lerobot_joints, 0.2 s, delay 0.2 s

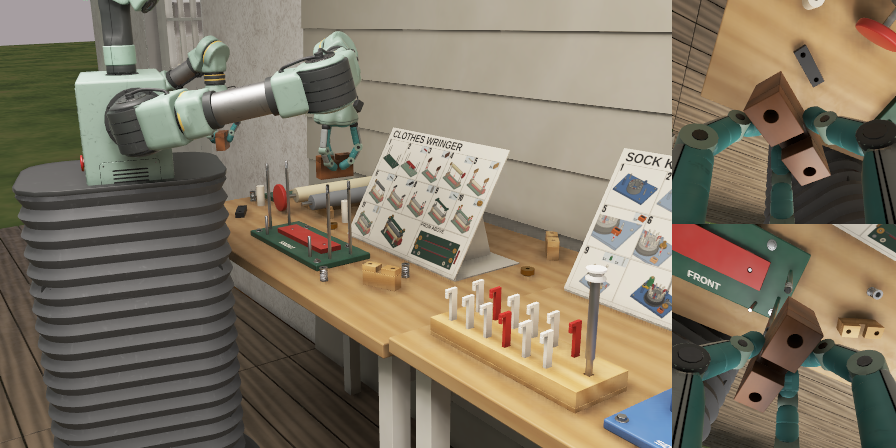R joints 103 32 -88 107 -113 113 -61, 455 -111 238, -2 5 -100, 17 -98 -6, 22, tips 0 -26 147, 11 11 143, -12 11 143. L joints -8 80 37 125 -153 163 -57, 280 464 222, 1 -4 -100, 95 -30 2, 30, tips 0 26 148, 17 -13 146, -17 -13 146. Torso joints 323. Base. Camera 6 -1634 566, 27 92 -28, 96 -29 -3
{"right_j1.pos": 102.9, "right_j2.pos": 32.0, "right_j3.pos": -87.7, "right_j4.pos": 106.8, "right_j5.pos": -112.6, "right_j6.pos": 113.3, "right_j7.pos": -61.4, "right_grip.pos": 16, "right_thumb_x.pos": 0.0, "right_thumb_y.pos": -25.7, "right_thumb_z.pos": 146.7, "right_index_x.pos": 10.6, "right_index_y.pos": 11.2, "right_index_z.pos": 142.8, "right_middle_x.pos": -11.7, "right_middle_y.pos": 11.2, "right_middle_z.pos": 143.0, "left_j1.pos": -7.7, "left_j2.pos": 79.9, "left_j3.pos": 37.0, "left_j4.pos": 124.9, "left_j5.pos": -152.7, "left_j6.pos": 163.0, "left_j7.pos": -56.9, "left_grip.pos": 21, "left_thumb_x.pos": 0.0, "left_thumb_y.pos": 26.0, "left_thumb_z.pos": 147.7, "left_index_x.pos": 16.6, "left_index_y.pos": -12.7, "left_index_z.pos": 145.9, "left_middle_x.pos": -17.1, "left_middle_y.pos": -12.9, "left_middle_z.pos": 145.8, "t1.pos": 323.4, "forward.pos": 0.0, "left.pos": 0.0, "turn_left.pos": 0.0}

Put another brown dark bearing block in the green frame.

{"right_j1.pos": 102.2, "right_j2.pos": 31.0, "right_j3.pos": -87.9, "right_j4.pos": 106.6, "right_j5.pos": -112.1, "right_j6.pos": 111.9, "right_j7.pos": -65.5, "right_grip.pos": 5, "right_thumb_x.pos": 0.0, "right_thumb_y.pos": -13.6, "right_thumb_z.pos": 141.7, "right_index_x.pos": 9.1, "right_index_y.pos": 4.3, "right_index_z.pos": 140.8, "right_middle_x.pos": -9.7, "right_middle_y.pos": 5.1, "right_middle_z.pos": 141.0, "left_j1.pos": -14.5, "left_j2.pos": 80.1, "left_j3.pos": 25.5, "left_j4.pos": 130.2, "left_j5.pos": -135.2, "left_j6.pos": 128.8, "left_j7.pos": -48.3, "left_grip.pos": 18, "left_thumb_x.pos": 0.0, "left_thumb_y.pos": 21.3, "left_thumb_z.pos": 146.0, "left_index_x.pos": 16.7, "left_index_y.pos": -9.8, "left_index_z.pos": 145.5, "left_middle_x.pos": -17.2, "left_middle_y.pos": -10.5, "left_middle_z.pos": 145.5, "t1.pos": 323.1, "forward.pos": -0.2, "left.pos": 0.0, "turn_left.pos": 0.0}
